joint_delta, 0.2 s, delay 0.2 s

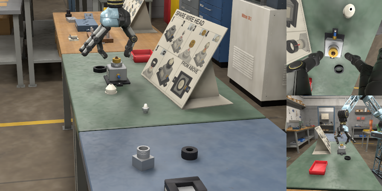R joints 23 39 40 103 -32 50 -131, 713 79 994, 0 0 -100, -96 28 0, 63, tips 0 -45 176, 30 124 157, 0 42 178, -30 125 157. Torso joints 534. Camera -142 -1503 1436, 50 80 -32, 85 -52 1

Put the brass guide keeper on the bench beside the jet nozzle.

R493511491503491486507470t500516500m500483500r500499500
